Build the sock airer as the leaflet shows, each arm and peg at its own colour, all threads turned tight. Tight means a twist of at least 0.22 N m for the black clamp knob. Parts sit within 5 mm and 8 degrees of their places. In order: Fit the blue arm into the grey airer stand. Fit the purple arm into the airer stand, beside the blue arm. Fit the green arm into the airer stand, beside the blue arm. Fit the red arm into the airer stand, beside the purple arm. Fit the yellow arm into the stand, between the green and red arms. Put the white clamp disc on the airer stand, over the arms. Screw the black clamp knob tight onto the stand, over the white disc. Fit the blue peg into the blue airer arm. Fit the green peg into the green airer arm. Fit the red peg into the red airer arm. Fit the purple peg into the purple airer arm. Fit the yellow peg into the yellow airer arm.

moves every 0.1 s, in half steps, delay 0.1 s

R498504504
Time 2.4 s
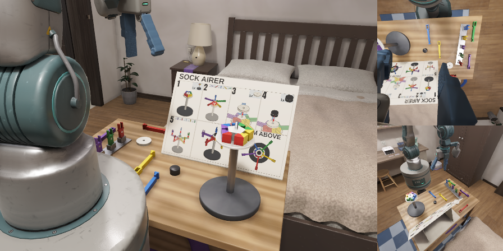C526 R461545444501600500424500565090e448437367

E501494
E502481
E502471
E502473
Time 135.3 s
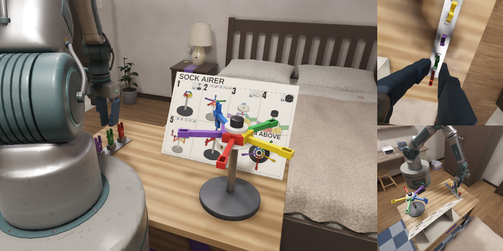C526 R428611472500600500410500544021e435472422

R502514504
R504526503500498500500
R504538503
R502542504
R502540504498500501500
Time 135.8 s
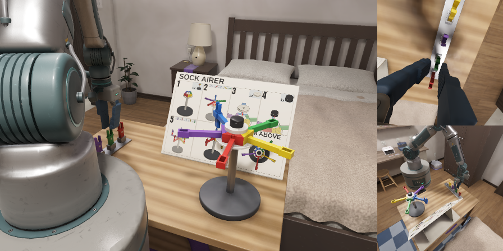C526 R429616472500600500410500544021e435475425

R502532504
R502522504
R501516502500500500478
hold
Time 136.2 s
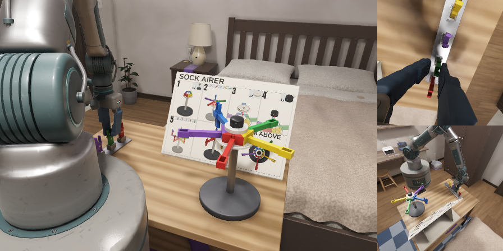C526 R429621472500600500410500544021e435478428

hold
hold
hold
hold
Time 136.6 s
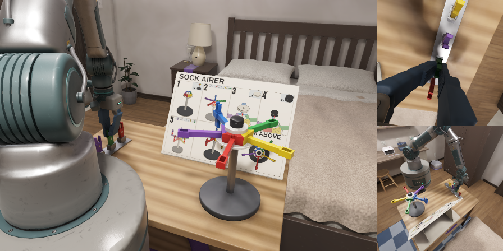C526 R429622472500600500410500544009e435479428

R500502504
R500492504
R500476504
R502452504
R506434504
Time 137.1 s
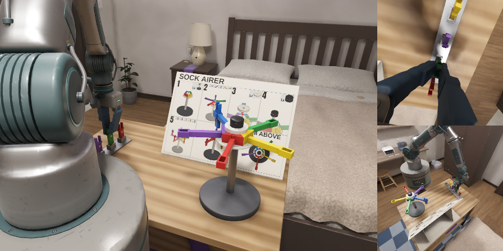C526 R430616472500600500410500544009e435475425

R522422505
R543420506500502500500
R574434510500506500500
R599452511498508501500
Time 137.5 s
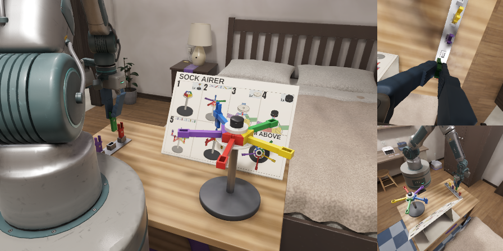C526 R438600473500600501411499545009e441465417

R623464511498512501500
R633464507499516498500
R634466498499518498500
R631466493499518498500
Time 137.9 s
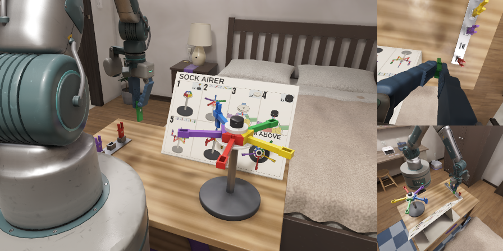C526 R464592473499600500416499554009e455462413

R632466487499518498500
R632464480499518498500
R630462471500518497500
R628462465500518497500
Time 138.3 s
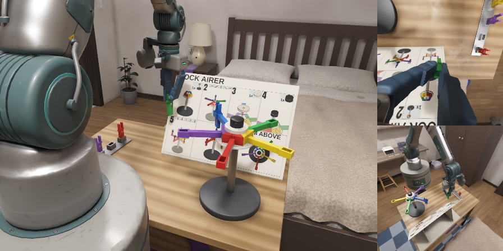C526 R491584468499600501423499564009e467459406

R627464456499518498500
R627464450499518499500
R624464442499518499500
R620462438499518499500
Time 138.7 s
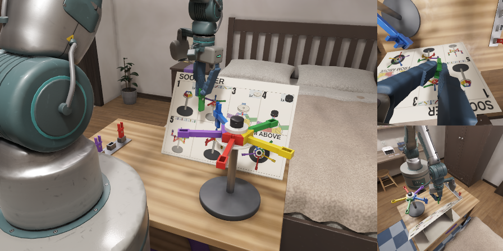C526 R516576457499600501432499573009e477457398

R616462430499518499500
R614462426498518499500
R608464423497516497500
R601468423497512498500
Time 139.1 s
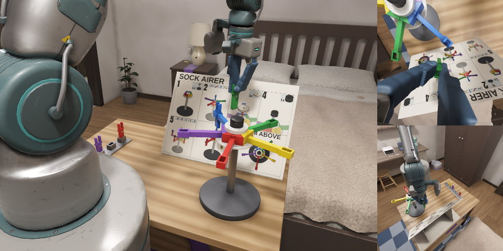C526 R539568441499600501442499581009e485454388

R586472428498508499500
R572478438498506499500
R554492452
R538508468
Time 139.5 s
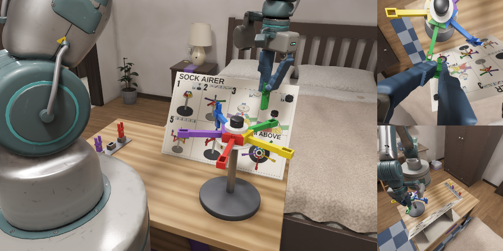C526 R554563427499600500446499584009e490454382

R520520484
R508522498
hold
R501508503
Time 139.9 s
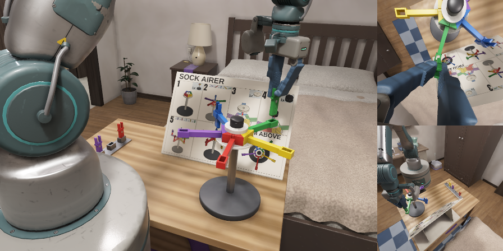C526 R557566425500600500445500584009e492455382

hold
hold
hold
R501504503
R502508501502500501500
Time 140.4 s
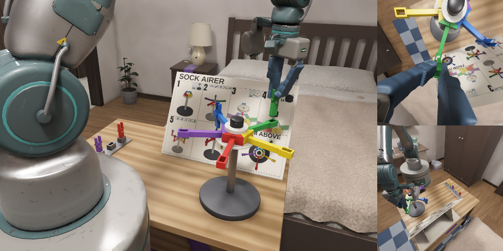C526 R557566424500600500445500584009e492455381

R501512498
R501514498
R500514500501502498500
R501514503
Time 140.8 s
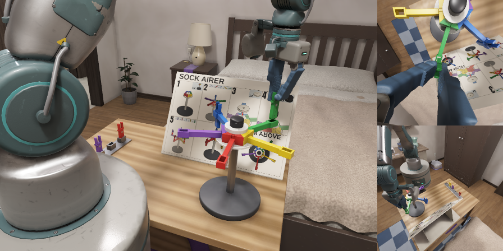C526 R557569423500600501446499584009e493455381

R501512503500500500500
R500512504
R501512506
R500514504
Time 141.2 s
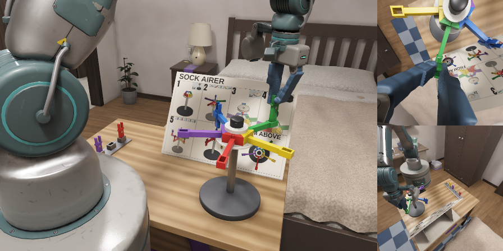C526 R557570423500600501446499584009e494456382

R501514503
R501514503
R502514504
R502514504
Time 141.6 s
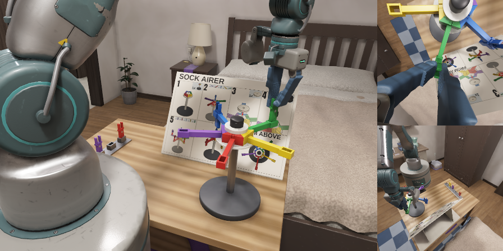C526 R557573423500600501446499584009e495457382

R501514503
R501514503
R500514504
R501514506
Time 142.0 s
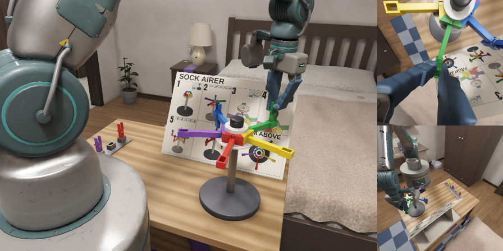C526 R557575423500600501446499584009e495457383

R500514504
R501514503
R501514503
R501514503
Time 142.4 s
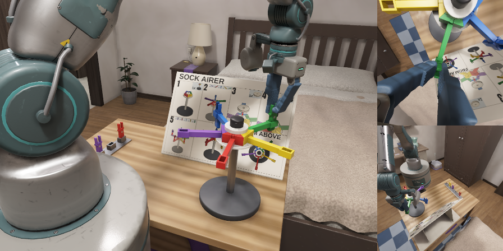C526 R557577423500600501446499584009e496458383

R501514503
R502514504
R502514504
R500514504
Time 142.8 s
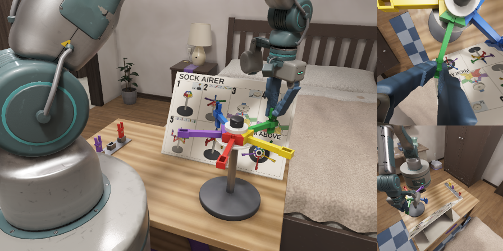C526 R557580423500600501446499584009e497459384

R500514504
R500514504
R501514503
hold
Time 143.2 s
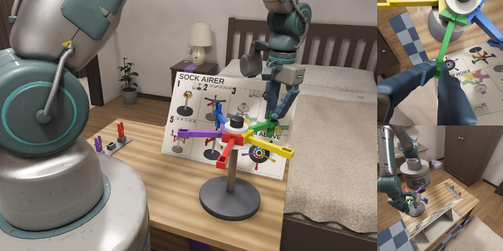C526 R557582424500600501446499584009e498460385

hold
R501502503
hold
hold
R500504504
hold
hold
R502504504500500500513
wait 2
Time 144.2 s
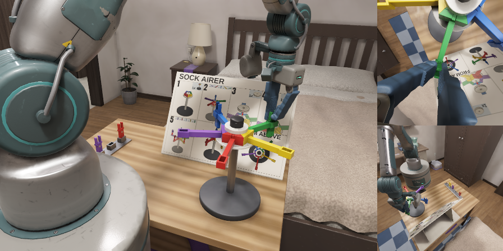C526 R557582424500600501446499584009e498460385

hold
R501502503
hold
R500496504
R498484506
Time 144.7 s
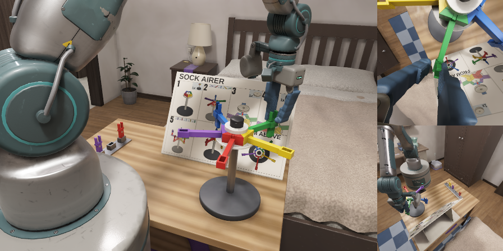C526 R557582424500600501446499584022e498460384

R498466506
R497450505
R488438511
R471434519
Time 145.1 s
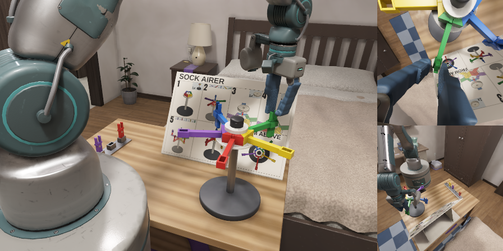C526 R556574424500600501446499584022e494456382

R443450533500496500500
R416482546497494501500
R391512558497490501500
R379526565499486502500
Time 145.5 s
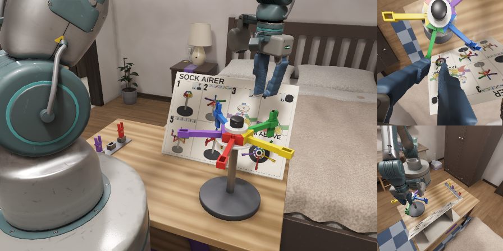C526 R543566431500600501443500582022e484451383

R373530567500484500500
R372532569500482500500
R369532570500482503500
R370532571500482503500
